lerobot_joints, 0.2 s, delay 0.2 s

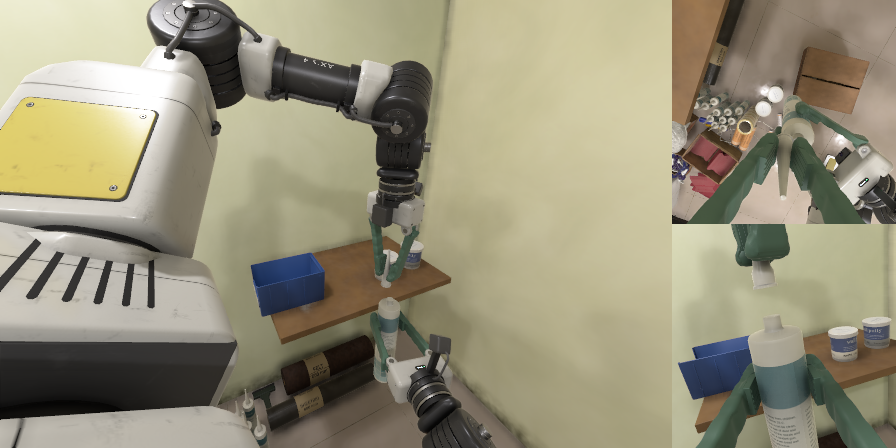R joints 85 -11 -82 76 6 -12 -134, 543 396 186, 34 94 -1, 94 -34 0, 37. L joints 5 140 35 106 -70 37 150, 548 411 303, 0 2 -100, 16 -99 -2, 13. Torso joints 300. Camera 208 78 604, 50 78 -39, 84 -54 0
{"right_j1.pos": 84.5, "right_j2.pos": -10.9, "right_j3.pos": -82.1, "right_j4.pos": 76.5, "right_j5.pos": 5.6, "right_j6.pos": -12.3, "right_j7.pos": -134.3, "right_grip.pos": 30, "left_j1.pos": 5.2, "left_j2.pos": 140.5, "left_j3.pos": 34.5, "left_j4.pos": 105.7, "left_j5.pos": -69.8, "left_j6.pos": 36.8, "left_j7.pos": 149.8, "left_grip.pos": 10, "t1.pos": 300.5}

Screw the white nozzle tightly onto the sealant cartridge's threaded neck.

{"right_j1.pos": 84.5, "right_j2.pos": -10.8, "right_j3.pos": -82.0, "right_j4.pos": 76.6, "right_j5.pos": 5.6, "right_j6.pos": -12.4, "right_j7.pos": -134.3, "right_grip.pos": 23, "left_j1.pos": 4.0, "left_j2.pos": 140.2, "left_j3.pos": 36.4, "left_j4.pos": 109.0, "left_j5.pos": -68.2, "left_j6.pos": 35.4, "left_j7.pos": 154.0, "left_grip.pos": 5, "t1.pos": 300.5}
